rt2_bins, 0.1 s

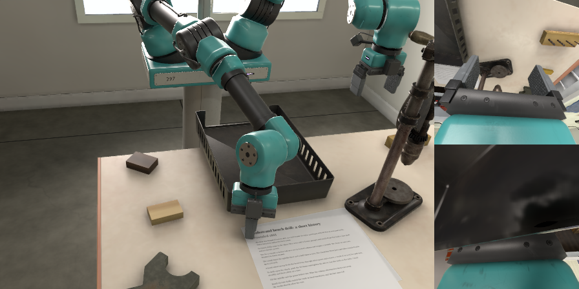R 901 -109 18, 26 -11 -96, 36 93 0, 0. L 674 293 227, 0 0 -100, 0 100 0, 94. Camera 1432 -367 660, -78 25 -58, 26 96 6

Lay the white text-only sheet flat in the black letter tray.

0 128 127 127 128 128 130 255 128 128 128 128 128 128 0
